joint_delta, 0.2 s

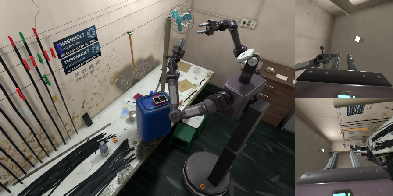R joints 99 37 -38 92 -54 18 9, 500 -7 1108, 31 95 1, 0 1 -100, 40. L joints 46 44 -12 112 -13 20 13, 521 141 1057, 31 -71 63, -1 66 75, 22. Torso joints 929. Base. Camera -319 1163 1706, 56 -46 -69, -63 -78 1

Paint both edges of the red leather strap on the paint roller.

R500499499500500500500500 L500500500500500501500500 B489446500
